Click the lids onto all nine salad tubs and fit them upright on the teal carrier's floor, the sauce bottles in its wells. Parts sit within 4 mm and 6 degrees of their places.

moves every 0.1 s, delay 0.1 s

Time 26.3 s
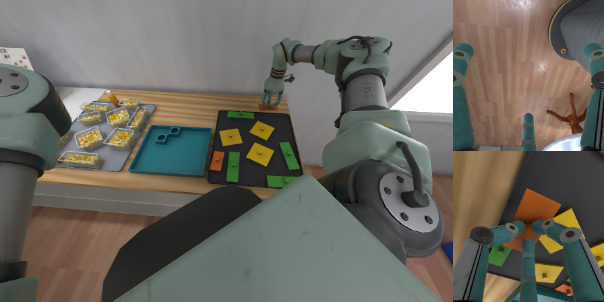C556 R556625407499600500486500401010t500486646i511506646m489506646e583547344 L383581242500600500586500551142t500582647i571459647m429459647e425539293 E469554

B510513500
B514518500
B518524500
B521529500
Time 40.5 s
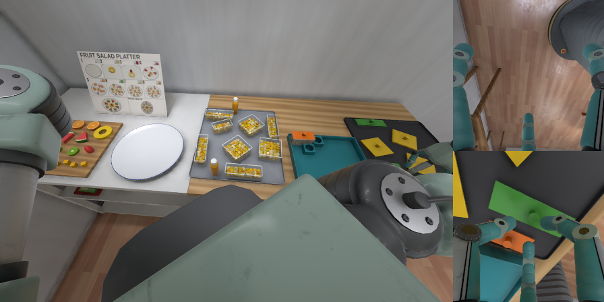C556 R680634315499600501480500402038t500473646i523513646m477513646e634566262 L382581242500600500586500551142t500582647i571459647m429459647e425539294 E469554

hold
hold
hold
R497505498t500503500i497499500m503498500
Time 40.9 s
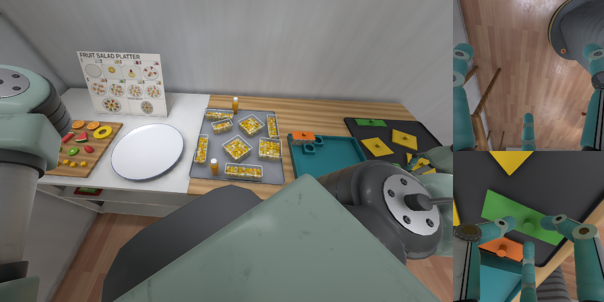C556 R682637314500600501481500402038t500473646i523513646m477513646e634567263 L382581242500600500586500551142t500582647i571459647m429459647e425539294 E469554

R496512498499500500500t500504500i496498500
R496515498t500504500m503498500
R498513499t500504500i497498500m503498500
R499508499t500504500i497498500m503498500
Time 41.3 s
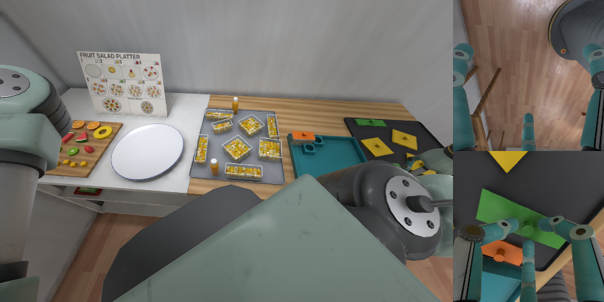C556 R681641313500600500481499402029t500478646i519511646m480511646e633570264 L382581242500600500586500551142t500582647i571459647m429459647e425539294 E469554

Rt500504500i497498500m503498500
Rt500504500i496498500m504498500
Rt500504500
Rt500504500i496498500m504498500
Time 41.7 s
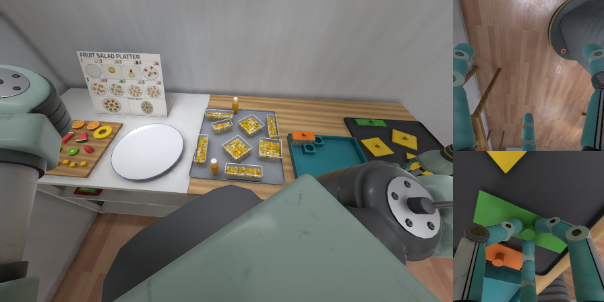C556 R681643313500600500481499402020t500483646i515509646m484509646e633571264 L382581242500600500586500551142t500582647i571459647m429459647e425539294 E469554

Rt500504500i496498500m504498500
Rt500504500i496498500m504498500
Rt500499500i498499500m499500500
Rt500507497i491495495m509494495
Rt500515492i481489488m519489488
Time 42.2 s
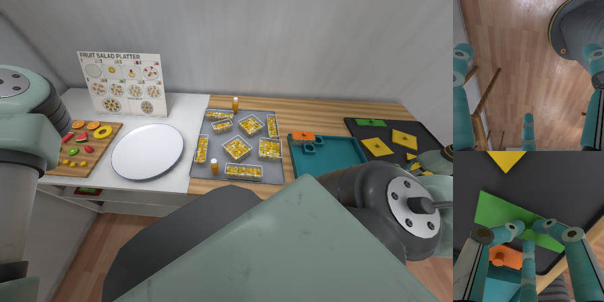C556 R681643313500600500481499402015t500485647i513507647m486508647e633571264 L382581242500600500586500551142t500582647i571459647m429459647e425539294 E469554

Rt500521488i476486482m526486482
R499492498
R497480499m524486483
R489470500t500518489e502487488
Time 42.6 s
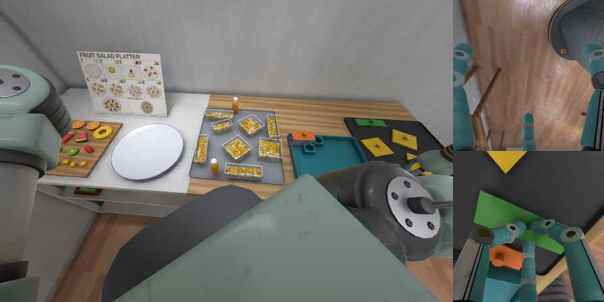C556 R681642313500600500481499402010t500488645i511506645m488507646e633570264 L382581242500600500586500551142t500582647i571459647m429459647e425539294 E469554

R475467502
R459472505500499500500
R445480507
R437487509500499500500e499499481
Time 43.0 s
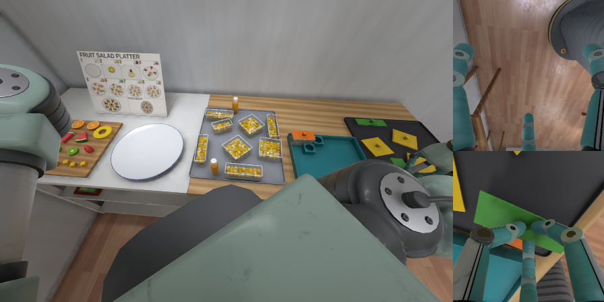C556 R672631315500600500481500402010t500488645i511506645m488507646e634564255 L382581242500600500586500551142t500582647i571459647m429459647e425539294 E469554

R433490509e498504485
R433491510e498506491
R433491510500499501500e499505498
R434492509
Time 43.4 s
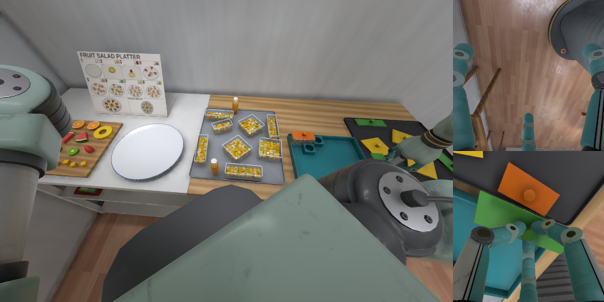C556 R652629319501600500482500402010t500488645i511506645m488507646e634566251 L382581242500600500586500551142t500582647i571459647m429459647e425539294 E469554

R433492509500499501500
R433492510500499501500
R433491510e501506520
R433491510500499500500e500509528
